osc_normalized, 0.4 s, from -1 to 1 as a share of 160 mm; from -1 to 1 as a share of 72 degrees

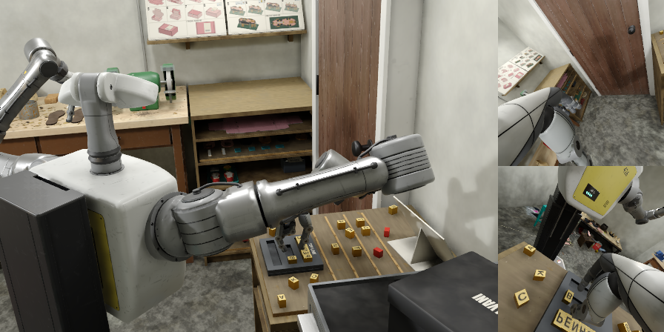R 457 -163 75, 0 0 -100, -71 70 0, 16, tips 15 28 134, 17 71 135, 7 48 68, -11 47 60. L 380 557 338, 0 0 -100, -100 0 0, 104, tips 9 10 133, 25 -112 135, 6 -113 135, -11 -113 131. Camera -527 -881 823, 70 60 -39, 64 -77 -5

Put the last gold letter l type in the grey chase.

[0.438, 0.364, 0.037, 0.000, 0.001, -0.123, 0.72, 0.002, 0.009, 0.005, 0.000, 0.008, 0.000, 0.000, -0.006, 0.046, 0.000, -0.012, 0.046, 0.004, 0.002, -0.002, 0.000, 0.000, 0.000, -1.00, 0.000, 0.000, 0.000, 0.000, 0.000, 0.000, 0.000, 0.000, 0.000, 0.000, 0.000, 0.000]
